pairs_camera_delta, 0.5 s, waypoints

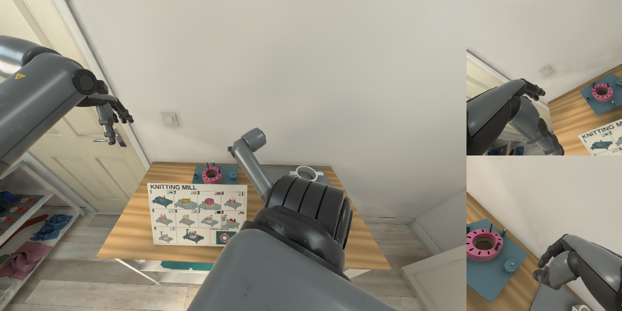R 55 15 774, 2 73 68, -8 -68 73, 0, tips 24 35 124, 25 58 124, 6 44 75, -13 41 67. L -347 -81 474, -1 74 67, 15 66 -74, 96, tips 17 13 122, 29 -106 123, 6 -107 125, -18 -107 121. Base. Head -58 42. Camera 1588, 0 -74 -67

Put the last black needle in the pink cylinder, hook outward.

R: position x=+111 y=+76 z=-32 rotation rx=-0.6 ry=-29.3 rz=-25.8 grip=-1 thumb thumb_x=+0 thumb_y=-1 thumb_z=+0 index index_x=+0 index_y=-1 index_z=+0 middle middle_x=+0 middle_y=+0 middle_z=+0 ring ring_x=+0 ring_y=+0 ring_z=-1 | L: position x=+0 y=+0 z=+0 rotation rx=+0.0 ry=-0.1 rz=+0.0 | base forward=+0 left=+0 turn_left=+0.0
